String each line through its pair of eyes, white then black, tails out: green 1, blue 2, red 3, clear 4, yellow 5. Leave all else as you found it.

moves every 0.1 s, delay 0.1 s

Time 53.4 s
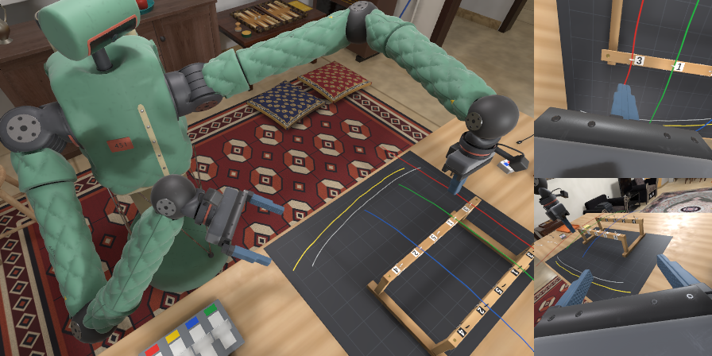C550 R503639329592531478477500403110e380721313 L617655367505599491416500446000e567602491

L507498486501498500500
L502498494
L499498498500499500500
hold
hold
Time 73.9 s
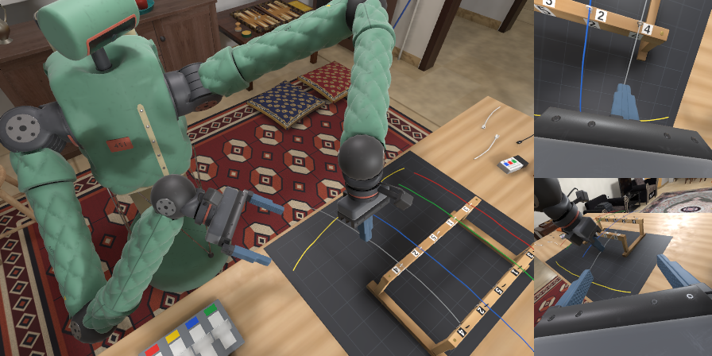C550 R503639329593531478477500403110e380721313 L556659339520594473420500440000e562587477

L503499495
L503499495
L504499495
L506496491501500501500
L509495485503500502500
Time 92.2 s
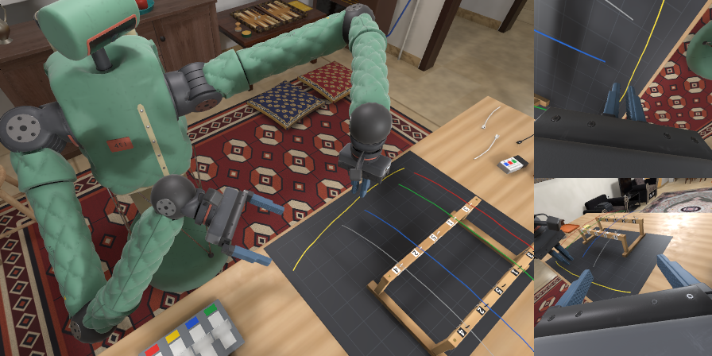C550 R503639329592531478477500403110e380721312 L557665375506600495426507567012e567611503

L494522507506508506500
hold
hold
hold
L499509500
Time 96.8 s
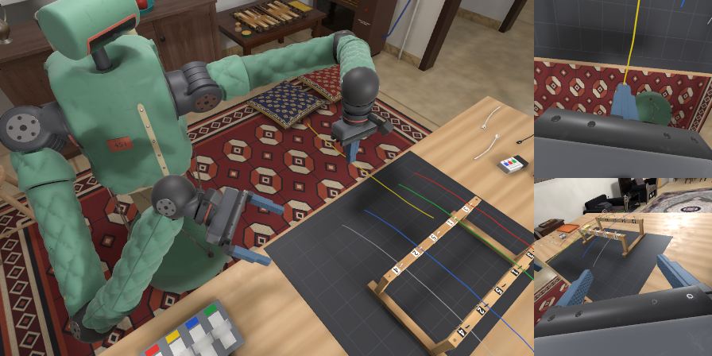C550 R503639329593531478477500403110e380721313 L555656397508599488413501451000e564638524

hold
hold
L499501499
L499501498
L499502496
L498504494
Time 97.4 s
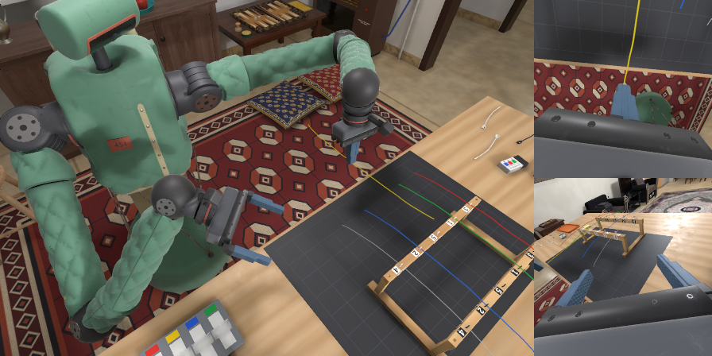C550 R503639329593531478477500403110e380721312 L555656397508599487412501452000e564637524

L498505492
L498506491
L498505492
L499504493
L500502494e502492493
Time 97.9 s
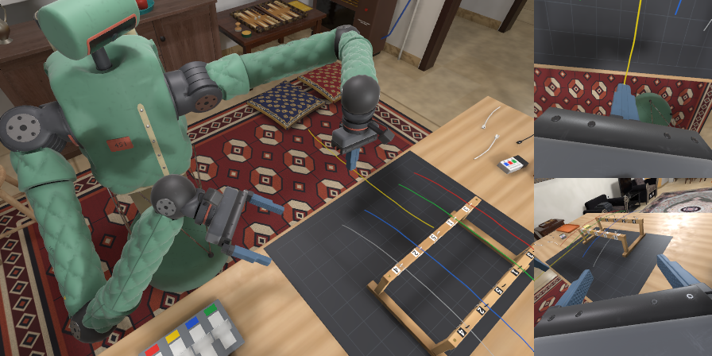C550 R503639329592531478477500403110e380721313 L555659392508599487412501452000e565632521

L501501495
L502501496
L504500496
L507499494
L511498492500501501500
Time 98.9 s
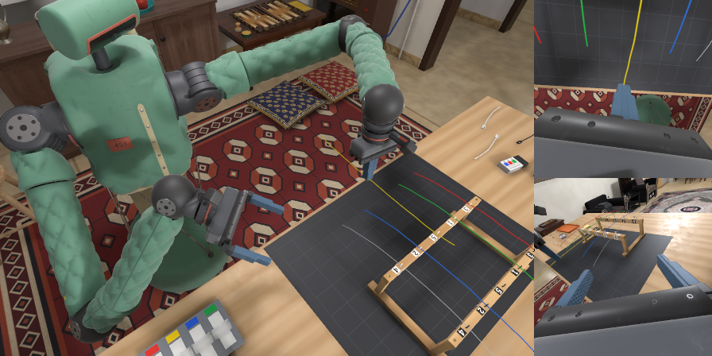C550 R503639329592531478477500403110e380721312 L567658382506599490411500454000e566617511

L522496473501502501500
L519497474e501474468
L516497477500501500500e501480470
L512499482
L507499488
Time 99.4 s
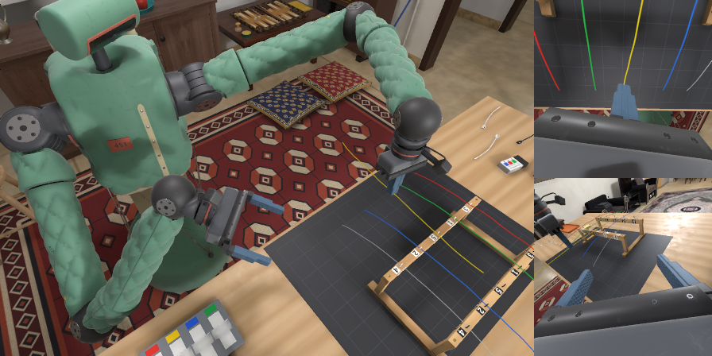C550 R503639329592531478477500403110e380721312 L578656369503600492410499457000e566605499

hold
L500499499
hold
hold
hold
L495500506
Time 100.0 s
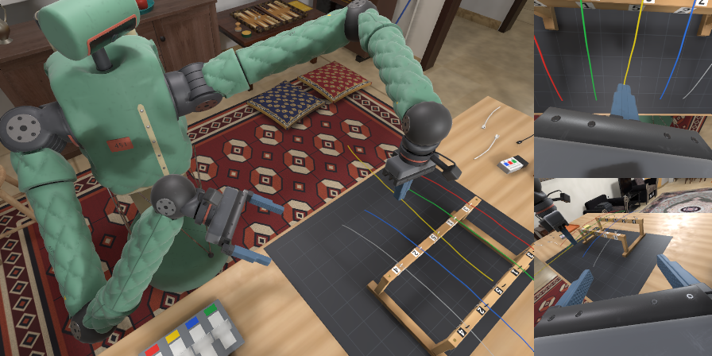C550 R503639329592531478477500403110e380721312 L580656366504600491410499457000e566604497

L491500512501500499500
L487500521
L482500527
L478500533e501526523
L475500535
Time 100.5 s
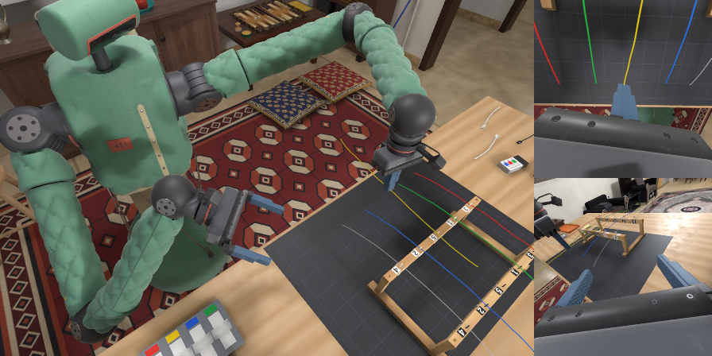C550 R503639330593531478477500403110e380721312 L573656377505600492410501457000e566612507

L473500536
L471500534
L471499532
L473499527
L480499520
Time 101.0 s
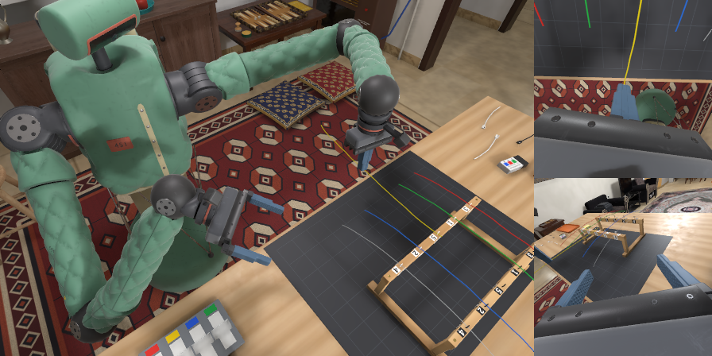C550 R503639329593531478477500403110e380721312 L560656393505600491410501457000e565630520

L485500513
L492500507
hold
hold
hold
L499500500
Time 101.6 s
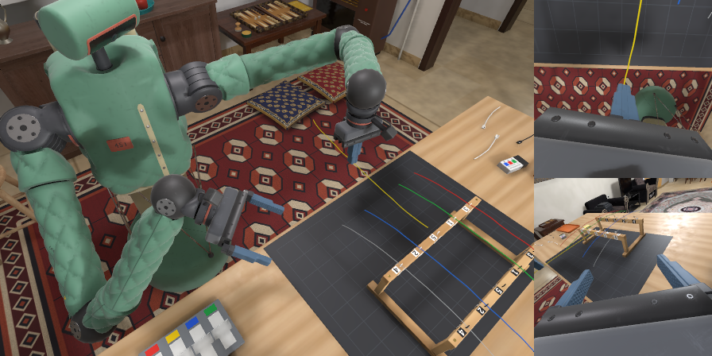C550 R503639329593531478477500403110e380721312 L556656396504600492410501457000e564633522

L501500499
L503500498
L504501498
L505501498
L506501498
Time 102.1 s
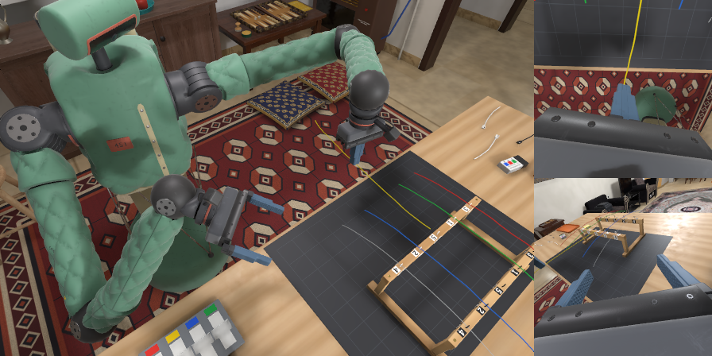C550 R503639329593531478477500403110e380721312 L558656395504600492410500457000e564632522

L505500497
L504500497
L503500497
L504500496
L506500493
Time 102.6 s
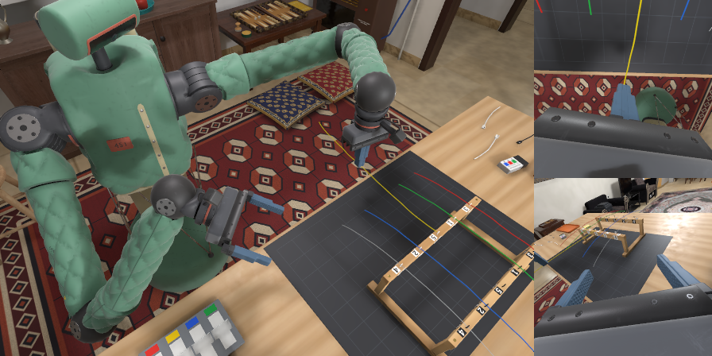C550 R503639329593531478477500403110e380721312 L561656393504600492410500457000e565630520

L508501489
L511501484
L514500480500499500500e502473482
L516500476e503472476
L518500472
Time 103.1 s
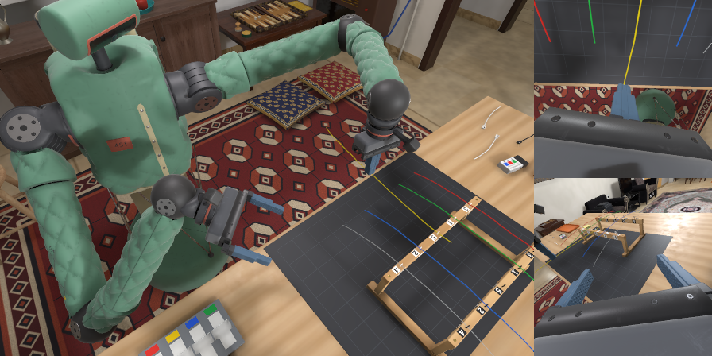C550 R503639329592531478477500403110e380721312 L568656385504600493410500457000e565620514

L519499470499499500500
L518499469
L516500472
L515499475
L511499482
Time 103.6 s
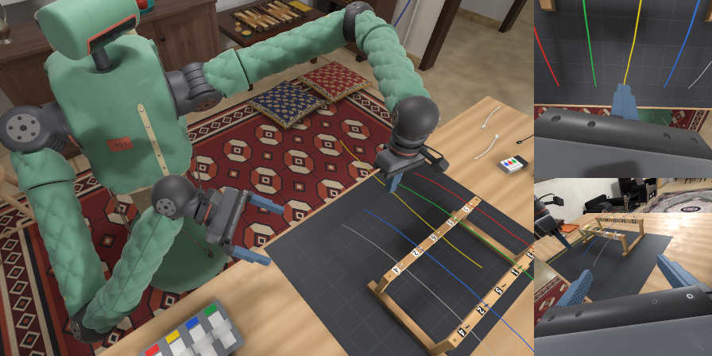C550 R503639329592531478477500403110e380721313 L578656370503600492410500456000e566605501

L507500488
L503500494
hold
hold
hold
L499500500
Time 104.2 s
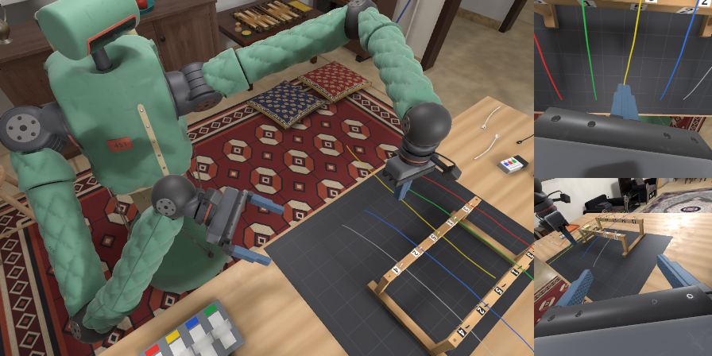C550 R503639329593531478477500403110e380721312 L580656366504600492410500456000e566603497

L500499498
L501499497
L501499495
L502499495
L502499495e501497488
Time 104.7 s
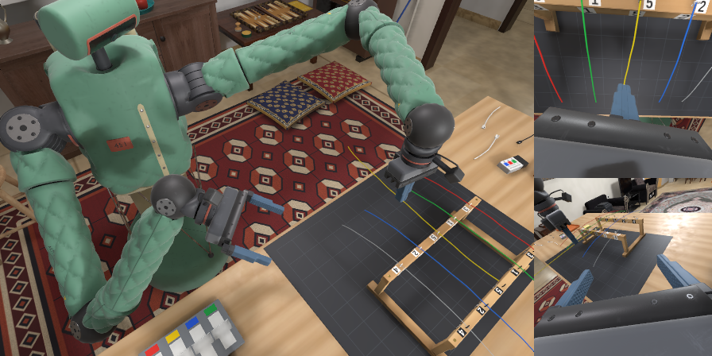C550 R503639329593531478477500403110e380721313 L581656364504600492410500456000e566601495

L502500495e501498488
L502500494
L504499491500499500500
L506498486501497500500
L509499478501496500500
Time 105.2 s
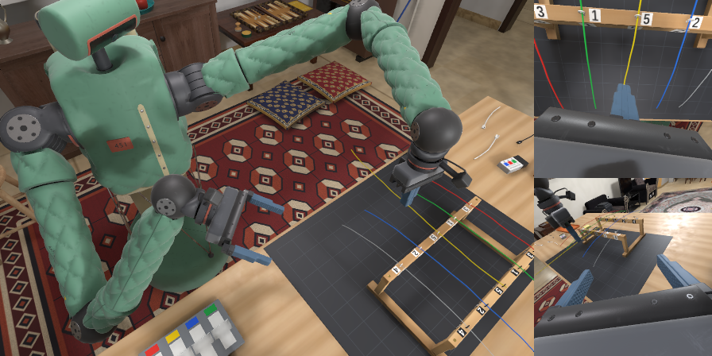C550 R503639329592531478477500403110e380721312 L584656360503600492411500454000e566599490

L512498472501495500500
L514498469501495500500e498485457
L515497470501495500500e498489457
L511499478501497500500
L508498485501498500500
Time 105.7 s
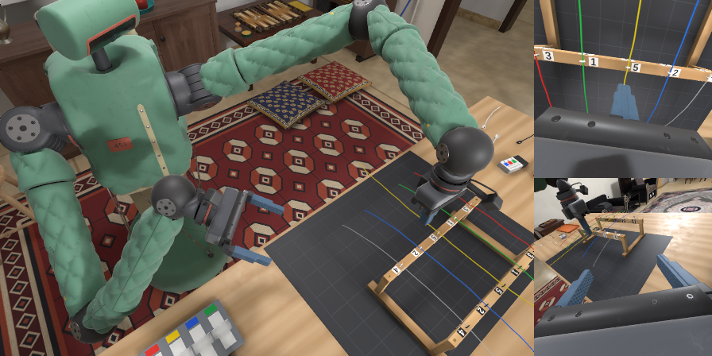C550 R503639329592531478477500403110e380721312 L591655346503600495415500447000e564592473

L503498493
hold
hold
L499500501500500500516
hold
hold
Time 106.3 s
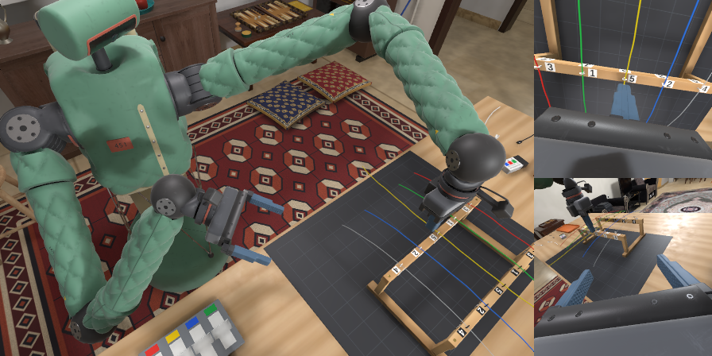C550 R503639329592531478477500403110e380721312 L592655344503600496415500447010e564591470

hold
L499498501499500499500
L500493499496499497500
L501488497493498495500
L504488492490497494500
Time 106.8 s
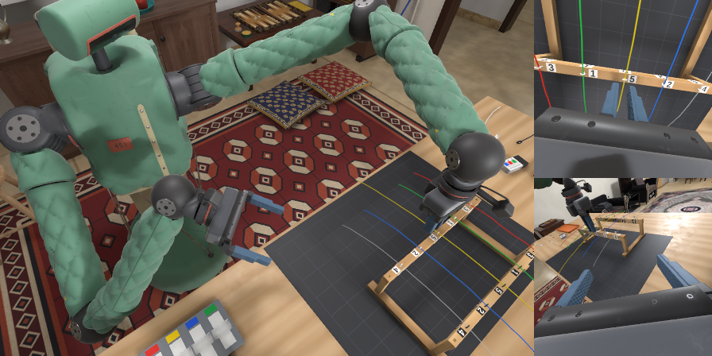C550 R503639329593531478477500403110e380721312 L593653343505600493416501446016e564590472

L508492487489496493500
L511498485488496492500
L510503486489497493500
L506509492492498495500e504510498
L501512496495499496500
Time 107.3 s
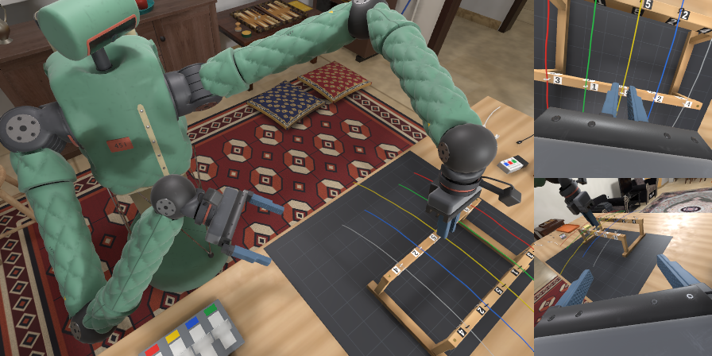C550 R503639329593531478477500403110e380721312 L597651337518595475419500441016e564592475

L499510499497499498500
hold
L498500501
hold
hold
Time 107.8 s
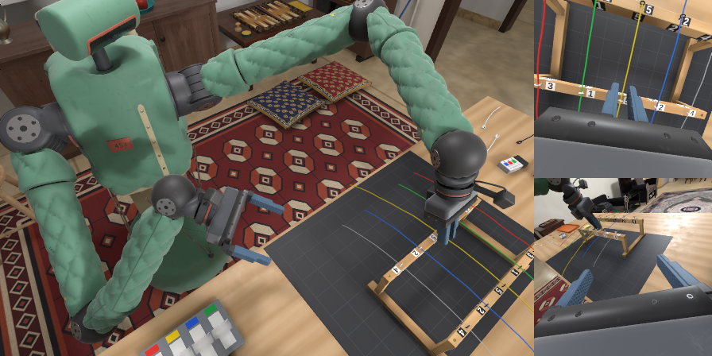C550 R503639329593531478477500403110e380721312 L598655336520594472420500440016e565594477

L499500501500500500484
hold
hold
L498499500
L500499498
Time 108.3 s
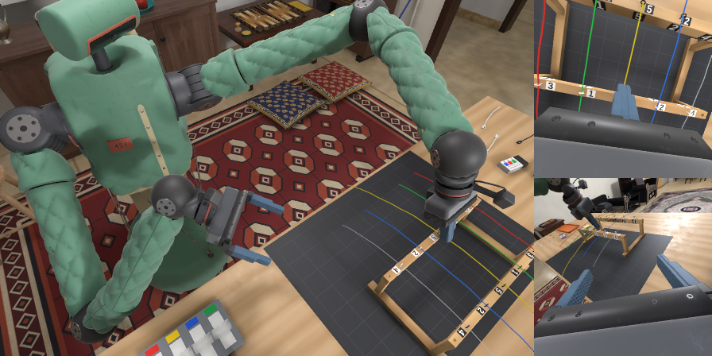C550 R503639329593531478477500403110e380721312 L598655336520594472420500440000e565594477

L507500489501500500500
L514500479502500501500
L518500472503500502500
L519500472503500502500
L520500473503500502500e497502452
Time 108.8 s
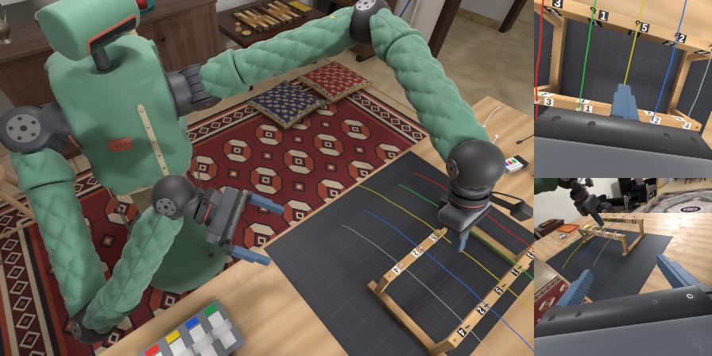C550 R503639329592531478477500403110e380721312 L604655327518595475420500440000e564591462

L520499473503500502500e497507451
L519500473503500502500
L517500475502500501500
L510499484
hold
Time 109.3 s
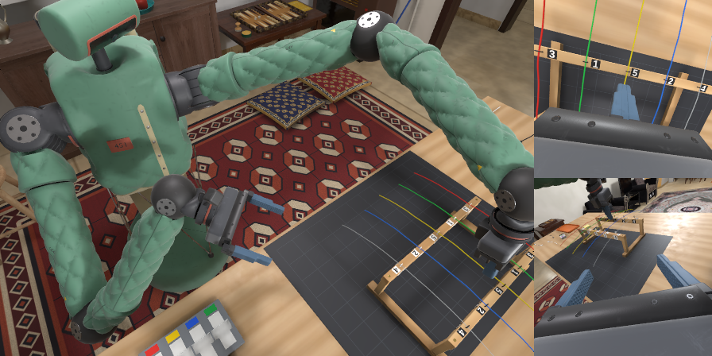C550 R503639329592531478477500403110e380721312 L614655314514597480420500440000e562592444

hold
hold
hold
hold
L498500500
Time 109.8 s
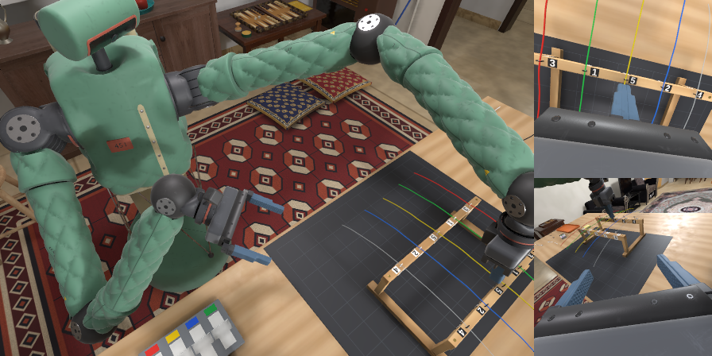C550 R503639329592531478477500403110e380721312 L615655313515597480420500440000e562592444

hold
L499499501500500500540
L499499501500500500540
L499500501500500500540
L498500500500500500531
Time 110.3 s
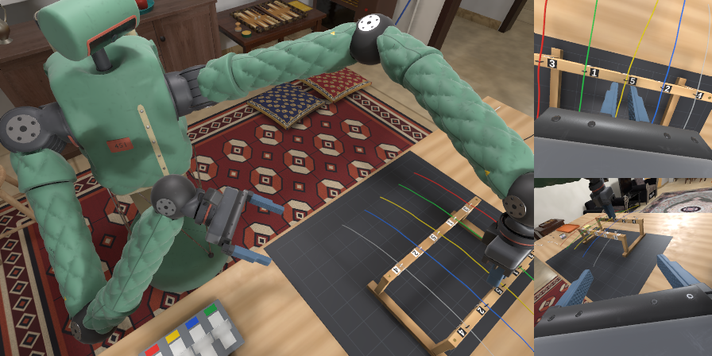C550 R503639329593531478477500403110e380721312 L615655313515597480420500440040e562592444

hold
hold
L498492502
L497478504
L495466507500500499500
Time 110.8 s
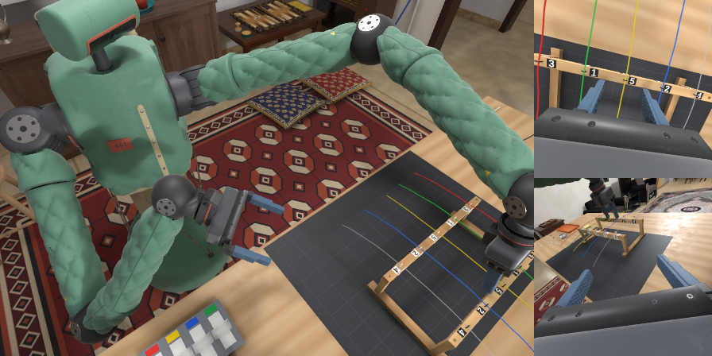C550 R503639329592531478477500403110e380721312 L615653313514597480420500440060e561591444

L491461510500500498500
L488461516499500497500e497489510
L485460521499499495500e498489518
L484461525499499494500
L481459525498500493500
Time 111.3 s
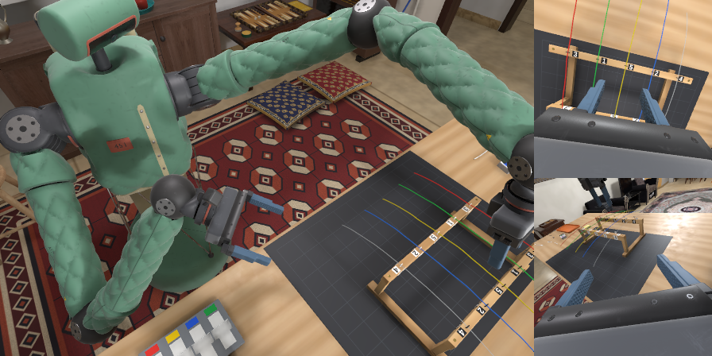C550 R503639329593531478477500403110e380721312 L610633321520596479420504440060e559583456

L485469520499500495500
L492484511
hold
L499502499
hold
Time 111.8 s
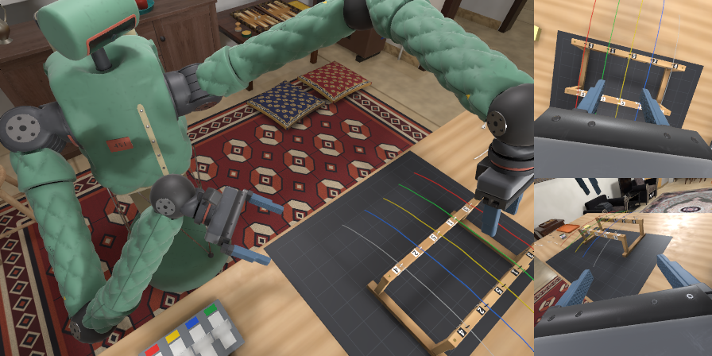C550 R503639329592531478477500403110e380721312 L605623327525594478421507440060e558579462

hold
L498498502
L497498502
hold
hold
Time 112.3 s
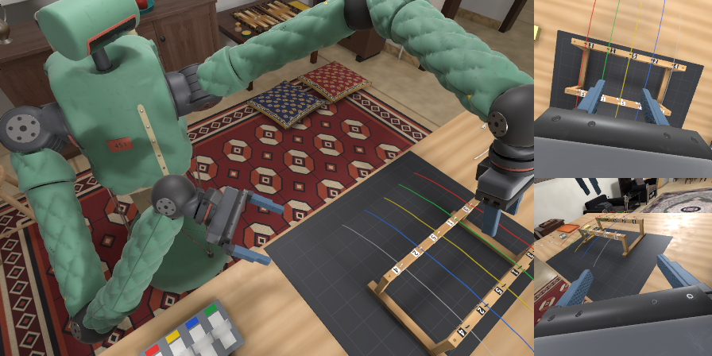C550 R503639329593531478477500403110e380721312 L605623327525594478421507440060e558579462

hold
hold
L498499501
hold
hold
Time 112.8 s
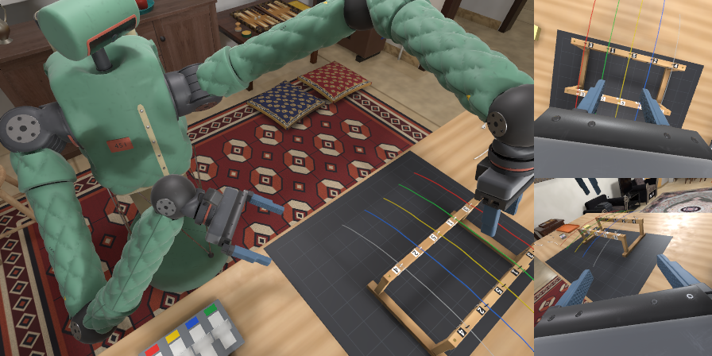C550 R503639329592531478477500403110e380721312 L605623327525594478421507440060e558579462

hold
hold
hold
hold
hold
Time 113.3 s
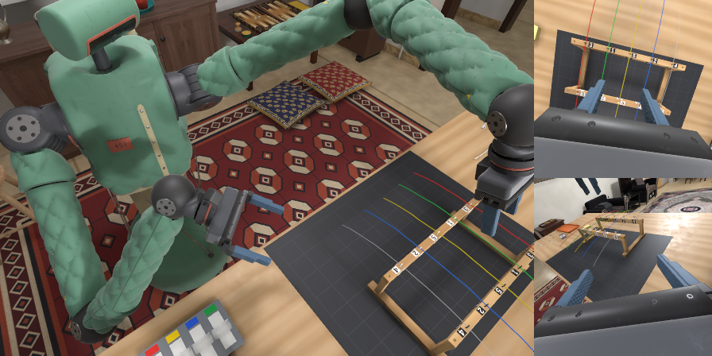C550 R503639329593531478477500403110e380721312 L605623327525594478421507440060e558579462

hold
hold
hold
hold
hold
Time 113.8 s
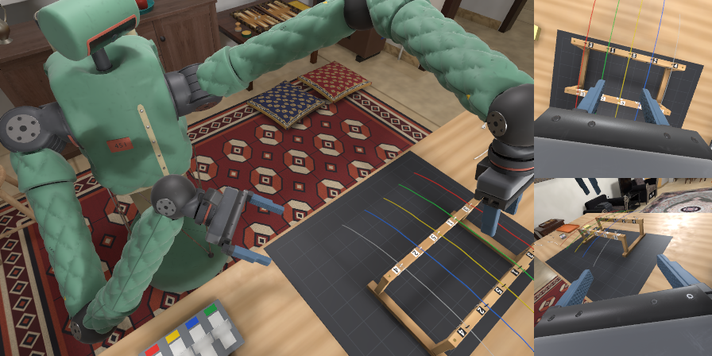C550 R503639329593531478477500403110e380721312 L605623327525594478421507440060e558579462

done
